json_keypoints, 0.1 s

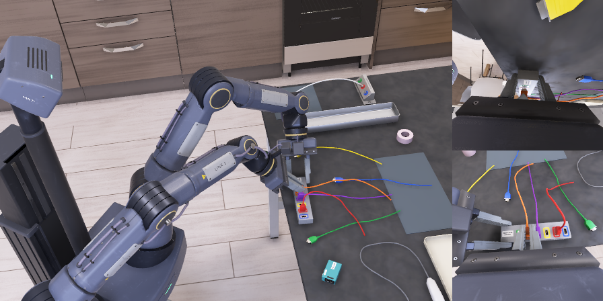R 404 436 50, 60 35 -72, 51 -86 1, 7. L 383 486 20, 32 -56 -77, 86 51 -1, 40. Camera 790 -529 1204, -39 61 -69, 88 48 -7
{"right": {"points": [331.9, 394.3, 135.8, 397.4, 447.8, 49.6, 411.3, 424.1, 49.8]}, "left": {"points": [343.9, 552.6, 111.7, 408.4, 501.1, 19.6, 357.0, 470.8, 19.9]}}

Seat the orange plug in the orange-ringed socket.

{"right": {"points": [331.7, 394.8, 127.1, 398.6, 445.5, 40.7, 409.0, 427.8, 40.8]}, "left": {"points": [344.0, 552.2, 111.6, 404.0, 498.1, 19.5, 361.2, 472.9, 19.8]}}
